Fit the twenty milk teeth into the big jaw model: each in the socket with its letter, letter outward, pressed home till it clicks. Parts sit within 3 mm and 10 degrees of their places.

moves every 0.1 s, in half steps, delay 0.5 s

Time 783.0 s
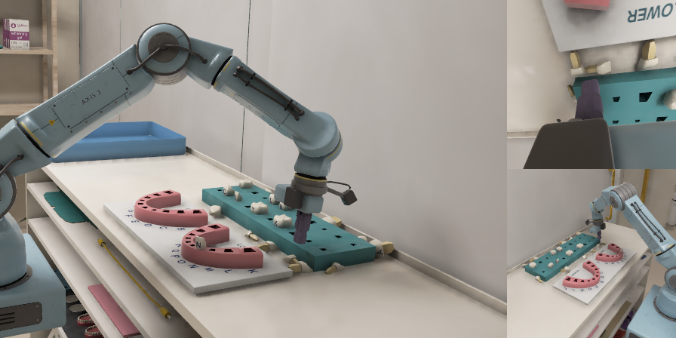C514 R525609546489599493445500584000e458525558

R549502530500404484500
R550500532495402484500
R550498532491402482500
R549500530488402481500
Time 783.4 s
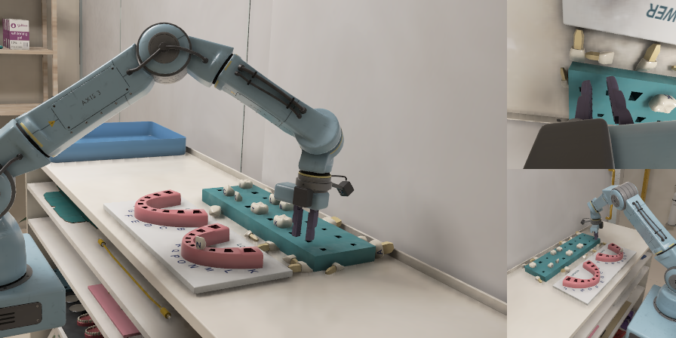C514 R532608550499600494413502550035e458524555

R549500530485404481500
R549500530480406480500
R549498530476406479500
R547498531471408479500
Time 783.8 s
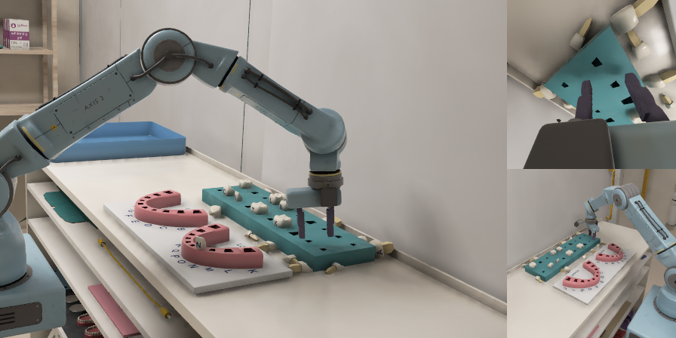C514 R541608556513599496401512489045e460525552

R546500530471414479500
R543502525472426481500e516522488
R536504517476444486500
R530508512485468491500
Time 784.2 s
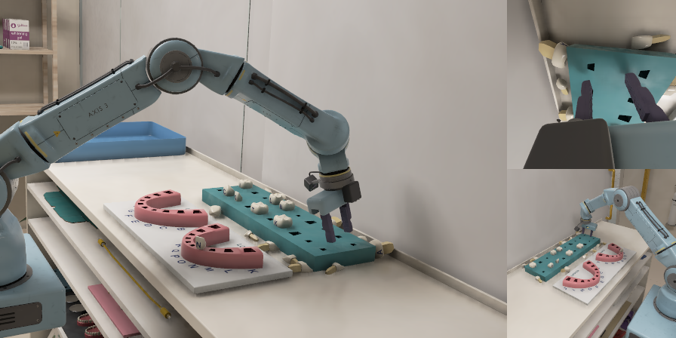C514 R553608563531595499444518419045e463529548

R523512507493486495500
hold
R504502499
R500500500
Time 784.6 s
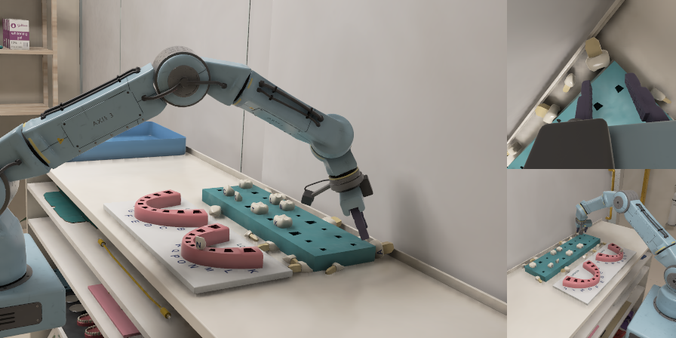C514 R562608568543590501497503400045e467534546

hold
hold
hold
R507514499
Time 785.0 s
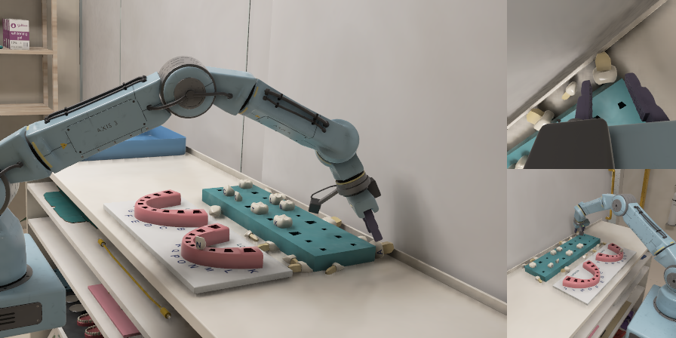C514 R566610569545589502504500400045e469538547

R514526502501498502500
R516530500
R512524499
R509518498
R509514498
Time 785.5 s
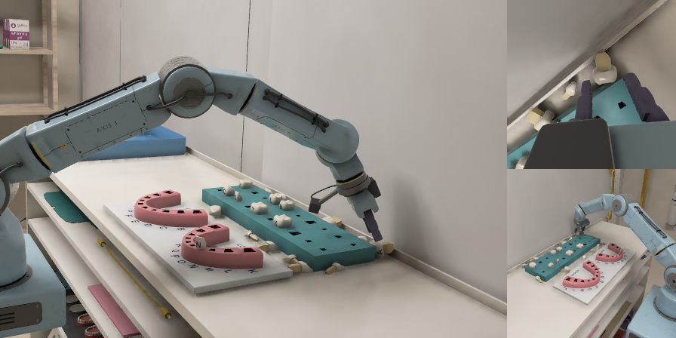C514 R566610569545589502503500400045e469539547

hold
R502502499
hold
hold
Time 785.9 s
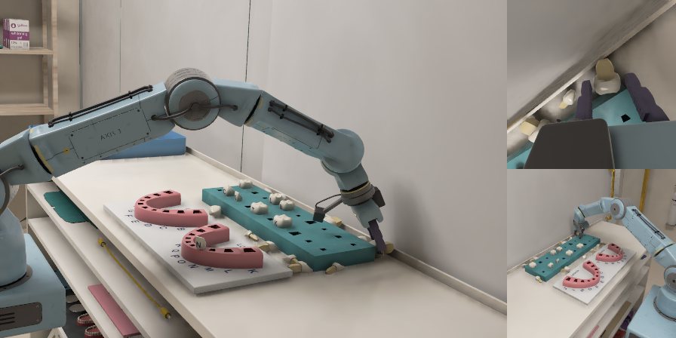C514 R568615569544590503504501400045e471544547

R500500500500500500460
R500500500500500500460
R500500500500500500460
R500500500500500500490
R500500500500500500490
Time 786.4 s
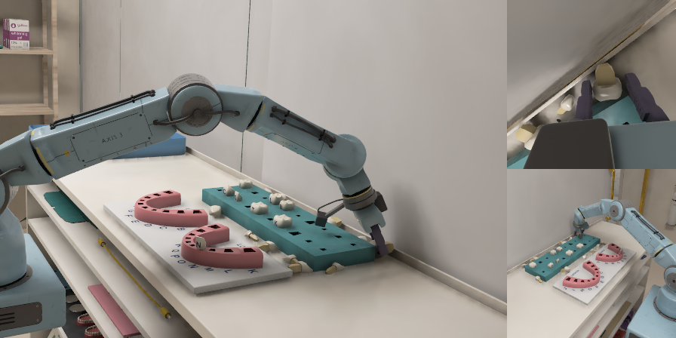C514 R570617569544590503504501400045e472546547

R500500500500500500490
R500494500
R500484500
R500470500
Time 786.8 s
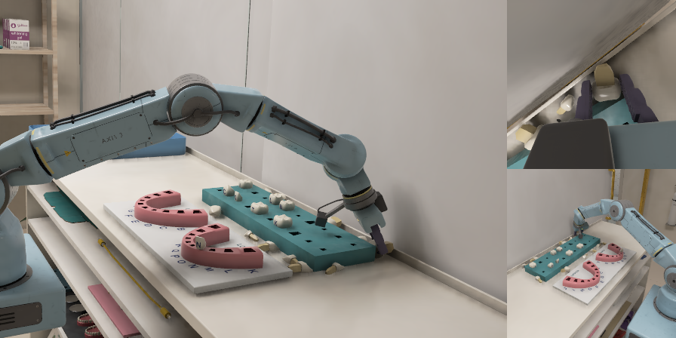C514 R569617569544590503504501400037e472546547

R500458500
R500456500
R500464500
R500478500
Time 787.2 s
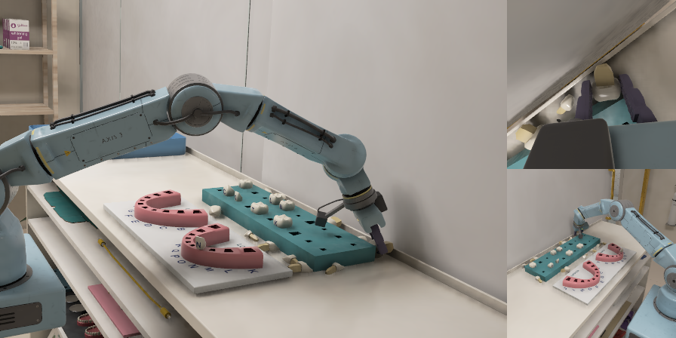C514 R569617569544590503504501400036e472545547

hold
hold
R500500500
hold
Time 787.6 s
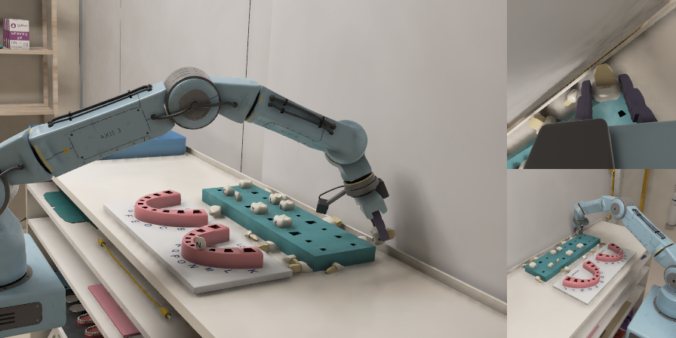C514 R569608569544590503504501400036e471542546

hold
R486496501492488506500
R467494503484472512500
R445496505475452520500
R425502505468436527500
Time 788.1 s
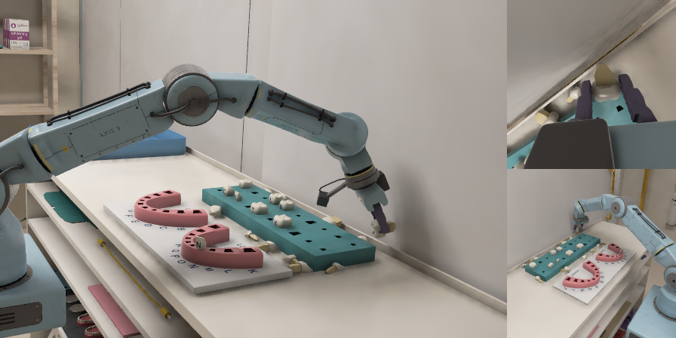C514 R569606569544590503504501400036e470541546

R417502507469426532500
R414500507473422534500
R415504505477422536500
R419504507482424535500
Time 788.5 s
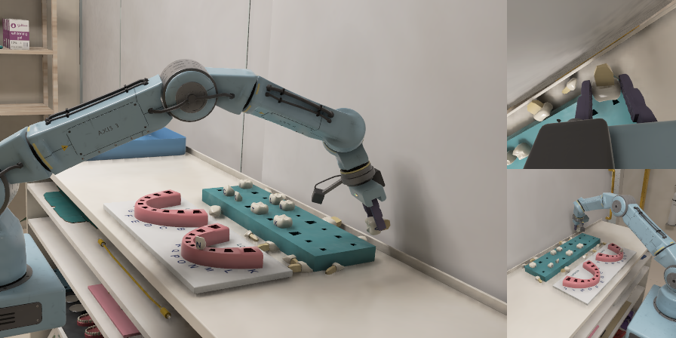C514 R565605569539592501519494402036e469539546

R434510506488436530500
R447516503494452525500
R466522502495468517500
R483522501497484510500
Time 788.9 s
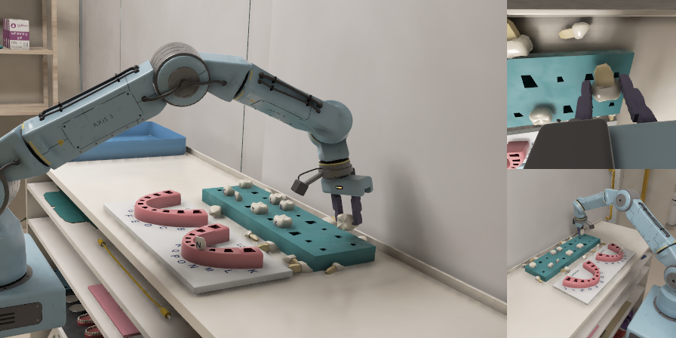C514 R547606570517598496570485430036e466532545

R494514502500494503500
hold
hold
hold
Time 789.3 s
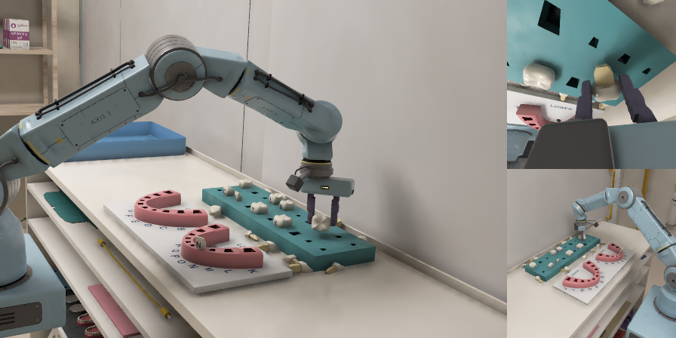C514 R533609571499600491595498469036e464529544

R500500500500500500510
R500500500500500500508
hold
hold
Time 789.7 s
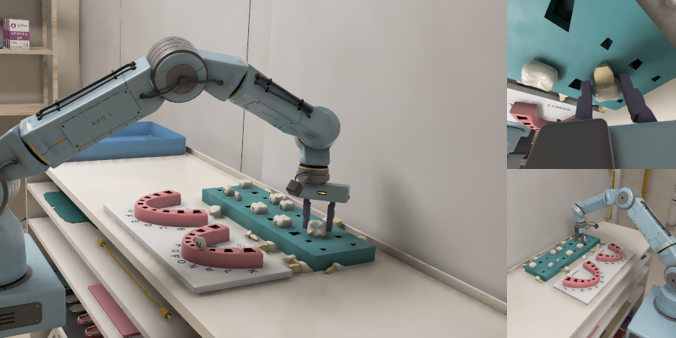C514 R532611572498600491596499472036e464530544

R500490500
R497474502
R496468501504500499500
R496476498509500498500e493484475
R497488490521500494500
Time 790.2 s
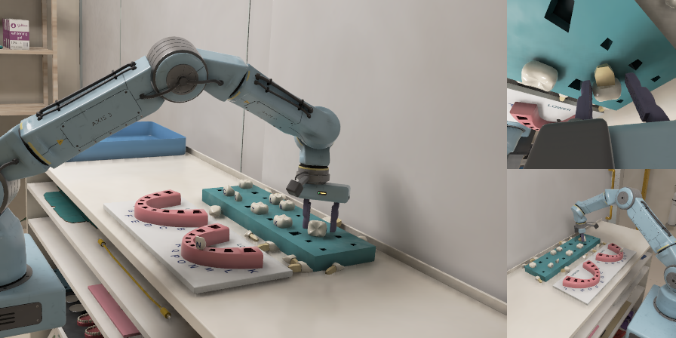C514 R532611572498600491596499472045e464530544

R498496484535500490500
R494498477544500488500
R494498477550500486500
R493496475552500485500
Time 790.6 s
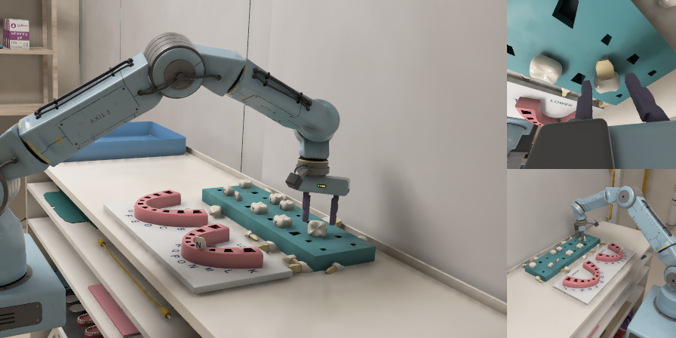C514 R532606572499600493596499472045e463527542

R493496475552500485500
R494496477550502486500
R494496477547502489500
R496496482540500489500
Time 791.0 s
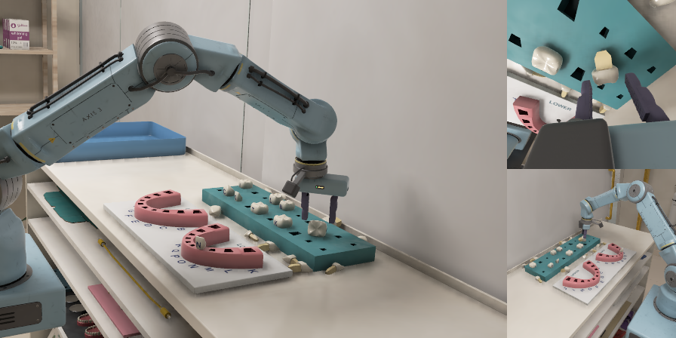C514 R531605569504599515596500472045e460523529

R499498493529500492500
R501504507519500495500
R504510518
R505508519
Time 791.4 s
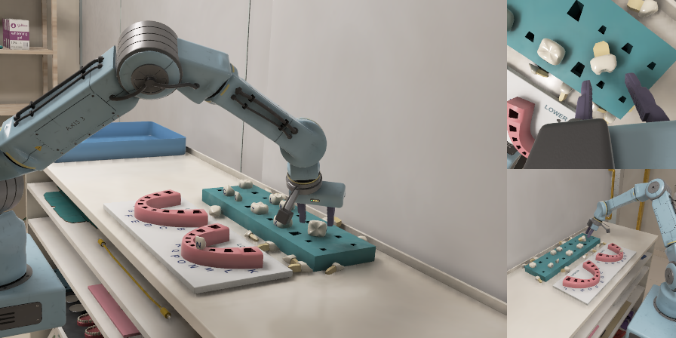C514 R529604563516583553596500472045e456527498

R503504510
hold
hold
hold
